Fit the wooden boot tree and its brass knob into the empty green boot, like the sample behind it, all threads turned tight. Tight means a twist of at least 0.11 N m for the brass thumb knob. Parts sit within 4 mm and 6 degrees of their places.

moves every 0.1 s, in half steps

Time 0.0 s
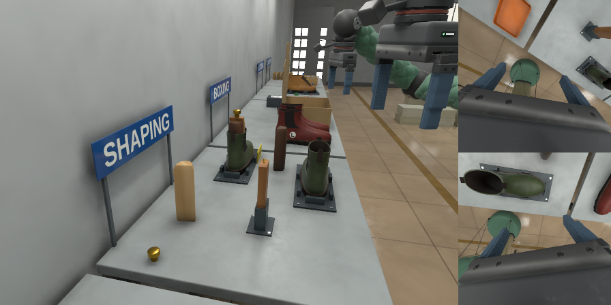C521 R596545517500600500489500599110e698546567 L565530362500600500489500599110e607493244

R503496498 L503498498
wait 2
R502498499
hold
R500498497
R500498497500498500500
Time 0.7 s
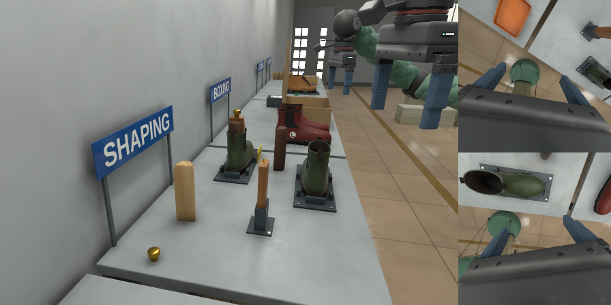C521 R595546517500600500489500599110e698546567 L565530362500600500489500599110e607493244

R500498497
R500498497
R500498497498498501500
R499500498
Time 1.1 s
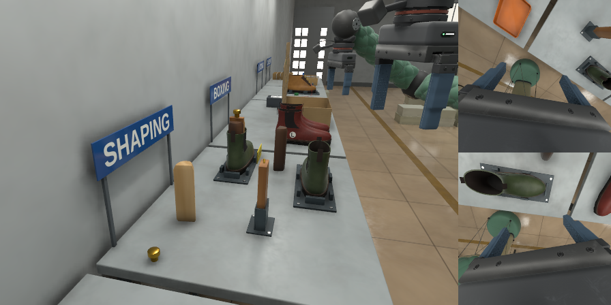C521 R595546517500600499487501599110e697546567 L565530362500600500489500599110e607493244

R499500498498498501500e489508499
R499500498500498500500
R498500497500496500500
R498502497
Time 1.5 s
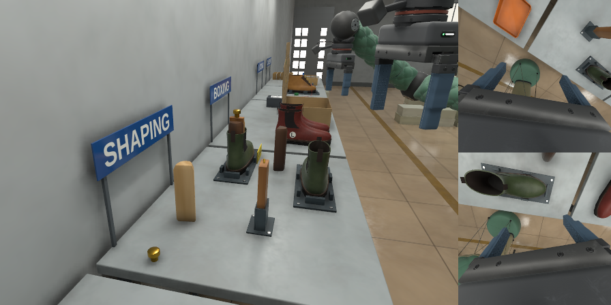C521 R594547517500600498486501599110e697547567 L565530362500600500489500599110e607493244

R498502497497496500500
R498502497e489506499
R496502498498496501500e490508500
R496502498498496501500e486506498
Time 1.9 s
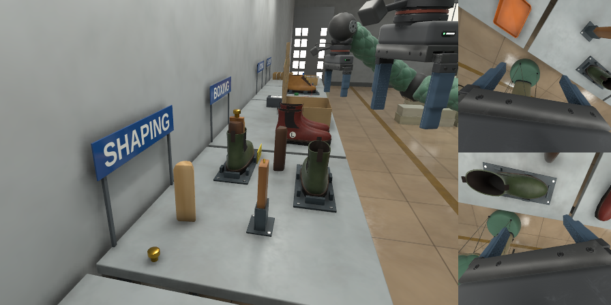C521 R593548517500600497483503599110e696548567 L565530362500600500489500599110e607493244

R496504498500496500500
R495500496500496500500
R495502496498496501500
R495504496497494500500e486504498
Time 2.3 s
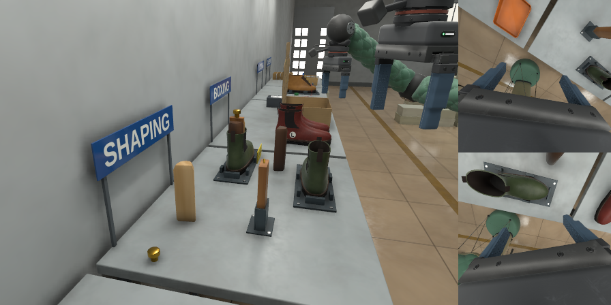C521 R591549517500600496480504598110e695549567 L565530362500600500489500599110e607493244

R495504496497494500500e483506498
R494504495498494501500e483504498
R494504495498496501500e486500498
R492504496498494501500e483500498
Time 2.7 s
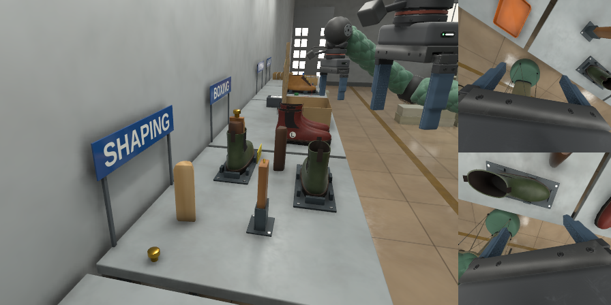C521 R590551517500600495476505597110e693551566 L565530362500600500489500599110e607493244

R492502496498494501500e483500498
R494506495497494500500e483500498
R491504495497494500500e484504499
R491506495498494501500e483500498
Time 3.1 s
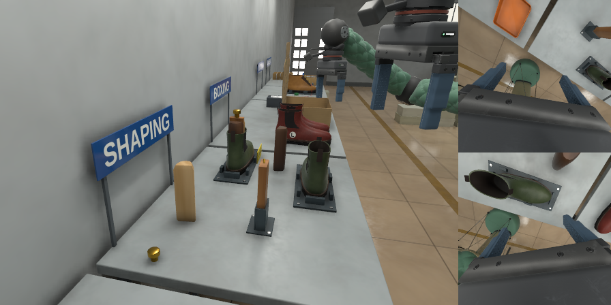C521 R587553516500600493472507596110e691552566 L565530362500600500489500599110e607493244

R491502495498492501500e487500500
R491504495498492501500e483498498
R491504495498494501500e483498498
R489504493498494501500e480498498
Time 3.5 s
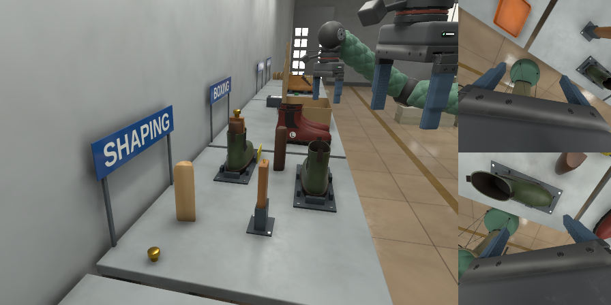C521 R585554515500600492467508594110e689553566 L565530362500600500489500599110e607493244

R489504493498492501500e480498498
R488504494498492501500e480498498
R488502494498492501500e480494498
R491506495498492501500e483496498
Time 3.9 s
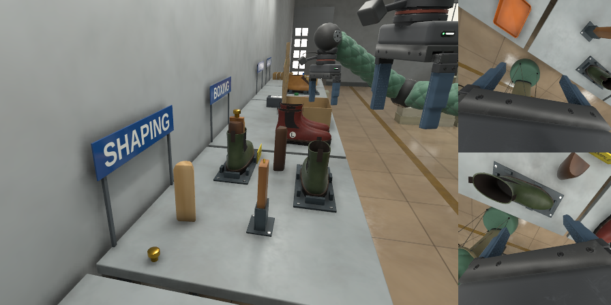C521 R582556514500600491462509592110e686554566 L565530362500600500489500599110e607493244

R489506493500492500500e484496499
R488502494500492500500e484492499
R487502493498490501500e480492498
R489504493498492501500e483494498
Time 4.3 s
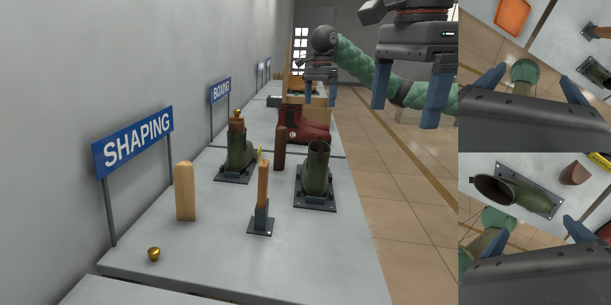C521 R579557514501599490457509590110e684555565 L565530362500600500489500599110e607493244

R488504494498492501500e487494500
R488502494498492501500e487490500
R487502493498490501500e484490499
R487502493501490502500e484490499
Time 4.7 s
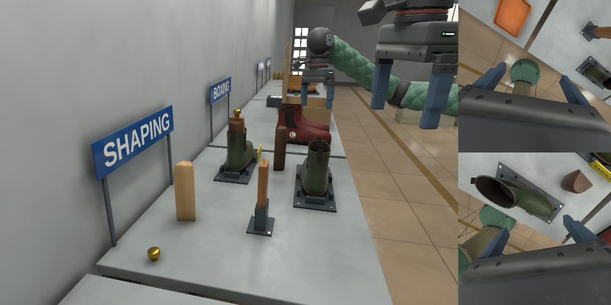C521 R576559513501599489452510587110e681555565 L565530362500600500489500599110e607493244

R488502494501490502500e480488498
R488502494498492501500e483486498
R488504494498492501500e487486500
R488502494500492503500e490482500
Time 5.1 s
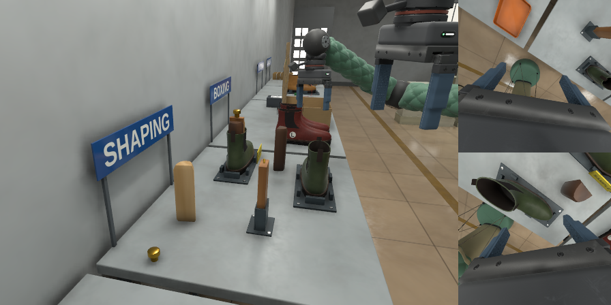C521 R572560512501599489446510583110e678556564 L565530362500600500489500599110e607493244

R489500496501490502500e487482500
R489500496500490500500e487480500
R489502496500490500500e487482500
R489500496501492502500e487480500
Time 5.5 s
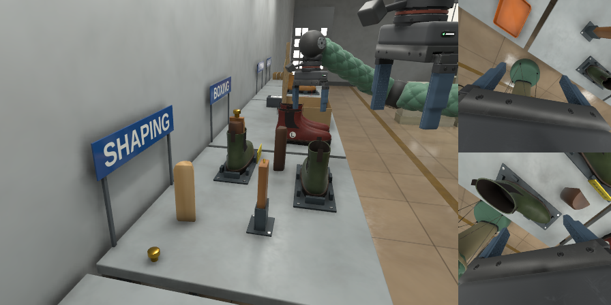C521 R569561511501599489440510579110e675555564 L565530362500600500489500599110e607493244

R489502496501492502500e487480500
R490502497501492502500e490478500
R493500498501490502500e493478501
R493502498501490502500e493484501
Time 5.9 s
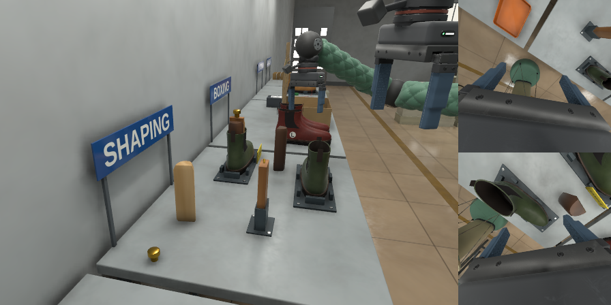C521 R566562511501599490435509576110e673554564 L565530362500600500489500599110e607493244

R492500499501490502500
R493500501501492502500e489486499
R493498501501492502500e489492499
R493500501500492503500e485502497
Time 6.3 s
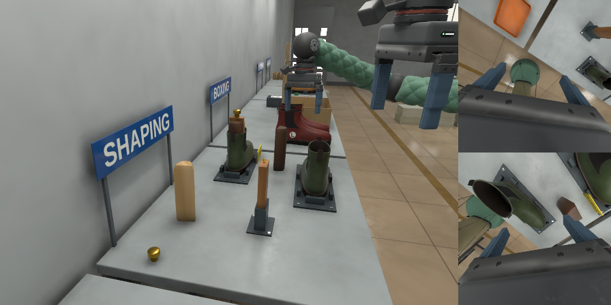C521 R564563511501600491430508571110e673548564 L565530362500600500489500599110e607492244

R492500503501492502500e478514494
R492500503501492502500e478520494
R491500502501492502500e478522494
R493498501501492502500e478518494
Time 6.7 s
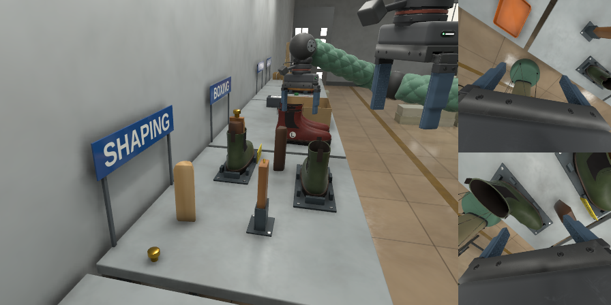C521 R561563511501600491426507567110e672546564 L565530362500600500489500599110e607493244

R494498502501492502500e478514494
R492498503501492502500e482510496
R494500505501492502500e478510494
R494498505501492502500e482508496
